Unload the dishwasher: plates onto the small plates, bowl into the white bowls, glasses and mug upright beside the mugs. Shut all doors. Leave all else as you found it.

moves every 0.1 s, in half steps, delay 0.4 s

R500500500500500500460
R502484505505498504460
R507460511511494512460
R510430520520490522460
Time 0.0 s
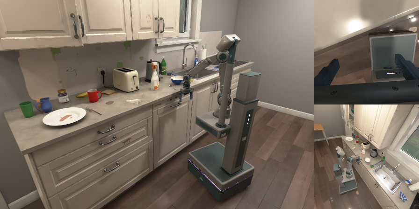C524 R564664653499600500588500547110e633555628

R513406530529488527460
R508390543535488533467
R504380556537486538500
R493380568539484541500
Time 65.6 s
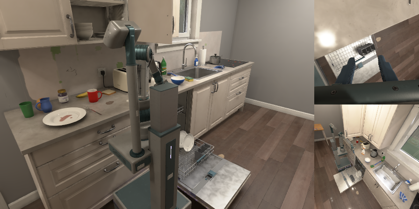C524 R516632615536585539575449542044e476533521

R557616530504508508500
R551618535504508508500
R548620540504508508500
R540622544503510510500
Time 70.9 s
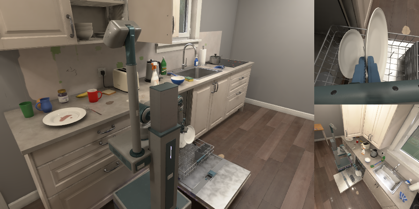C524 R570751656536572560586499449004e537627584

hold
hold
R489466483495492496500
R476434464486484493500
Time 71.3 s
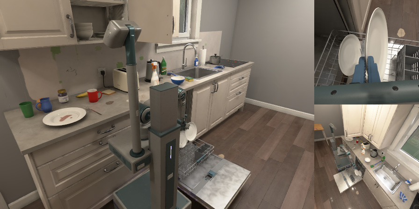C524 R571742652536572560586499450004e538620582

R467400450481476489500
R456388442476472490500e467364480
R452376437474472491500
R451372434474476491500
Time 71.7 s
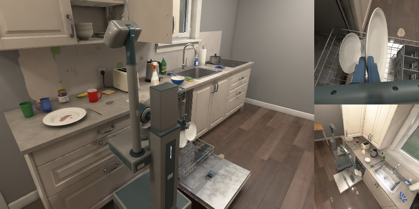C524 R569736649534574559589496454004e537612582

R448374437471480492500
R446376437471484492500
R443374438470488494500
R443374438470492494500
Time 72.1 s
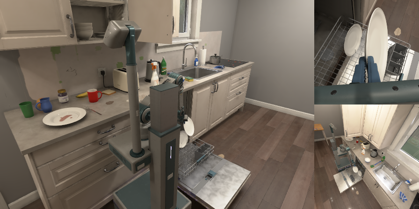C524 R560712636528582550595483474004e528583577

R442374442471494492500
R439374445473494493500
R436372448475494491500
R433374449476492490500
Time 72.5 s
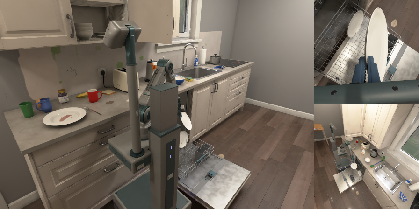C524 R550690625527589536596476486004e511563572

R430376452477490488500e418446395
R429376454479490486500
R431376455482488485500
R428378458484486486500
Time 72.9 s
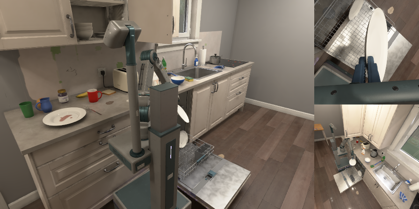C524 R535662612532593517595468497004e478543555

R427380460484486484500
R424380463487484483500
R421380464488482481500
R419380465490482480500
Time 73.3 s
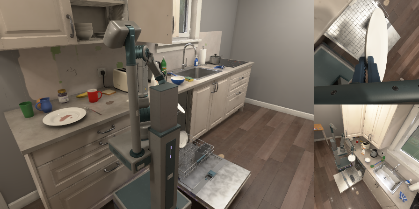C524 R521637603540591507591459510004e473534529

R416382467494482481500
R413382470496480482500
R412382472500478481500
R410384473505478480500
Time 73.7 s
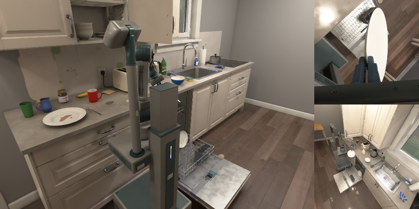C524 R505612595551586504583450523004e481533509

R409384475508476482500
R409382477512474483500
R407382480516470484500
R407382482518466485500
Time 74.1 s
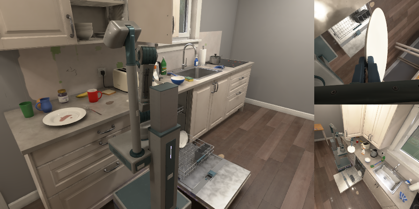C524 R489592589559580511574441534004e485534502

R403382485522462486500
R405380488525460488500
R406378491527456488500
R405378492527454488500
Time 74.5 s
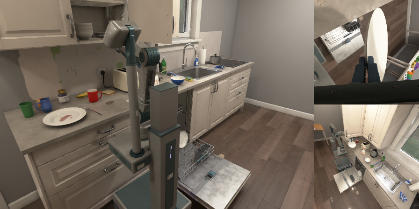C524 R470568584563572530560431541004e488535498

R402378496525450490500
R401378499524446491500
R401378504522442493500
R401380512519442494500
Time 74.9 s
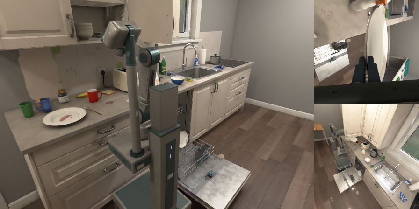C524 R448540581553558563539418543004e487535499

R397388528513442492500
R399400547510442491500
R414428572506446494500
R432454593506454496500
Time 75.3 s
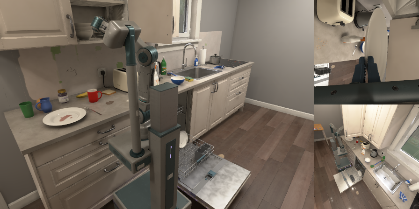C524 R428515581524545586517411542004e484534503

R450482612503462497500
R462500622503468499500
R471508625502472501500
R477510621504474501500
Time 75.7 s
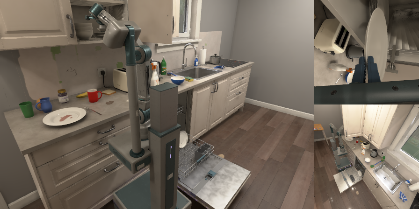C524 R409500594491542590497409541004e474533511

R480510607504478501500
R485506586501484503500
R493502551501492503500
R499500521
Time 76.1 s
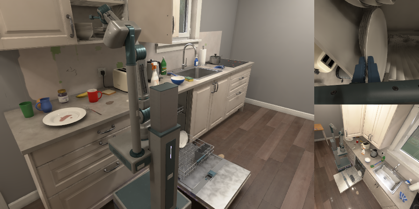C524 R402500615473542587487409540004e468533518

hold
hold
R497508508499502502500
R494518513497502503500
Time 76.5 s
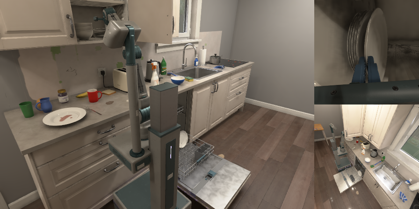C524 R399502630464542584483409538004e461535527

R494522511495502502500
R498518506495500502500
R500508500
R500502500500500500518
